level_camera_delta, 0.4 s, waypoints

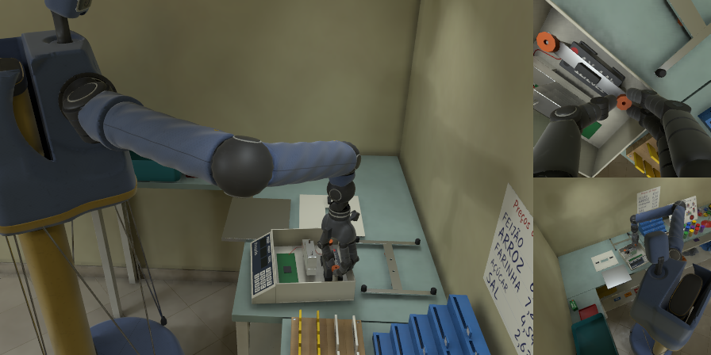R 197 959 1170, 1 100 0, 63 0 -78, 13, tips 0 -19 176, 15 15 177, -15 18 178. Base. Camera 1048, 0 49 87, 100 1 0

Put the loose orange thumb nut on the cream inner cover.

R500484500500501500487t500507498i500497500m500494498 B500500500
